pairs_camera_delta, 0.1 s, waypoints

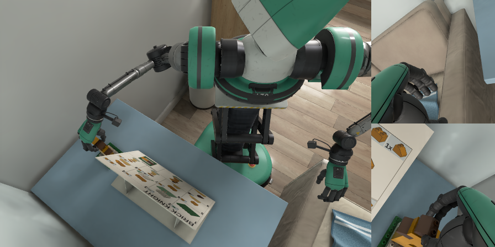R -351 82 985, 3 44 90, -63 71 -32, 26, tips 15 26 124, 23 67 125, 6 67 125, -10 43 56, -22 42 51. L 520 253 936, 0 60 80, 14 -79 59, 46, tips 15 -17 124, 21 -77 125, 4 -78 125, -12 -78 122, -27 -80 109. Base. Camera 1782, -4 -46 -89

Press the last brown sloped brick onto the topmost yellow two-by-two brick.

R: position x=+0 y=+4 z=+8 grip=-15 thumb thumb_x=+3 thumb_y=+29 thumb_z=-10 index index_x=-2 index_y=-15 index_z=-5 middle middle_x=-1 middle_y=-14 middle_z=-6 ring ring_x=+0 ring_y=-1 ring_z=+1 little little_x=+0 little_y=+0 little_z=+0 | L: position x=+1 y=-1 z=+1 rotation rx=+0.2 ry=+0.0 rz=-0.1 grip=+1 thumb thumb_x=+0 thumb_y=+0 thumb_z=+0 index index_x=+0 index_y=+0 index_z=+0 middle middle_x=+0 middle_y=-1 middle_z=+0 ring ring_x=+0 ring_y=+0 ring_z=+0 little little_x=+0 little_y=-1 little_z=+0 | base forward=+0 left=+0 turn_left=+0.0
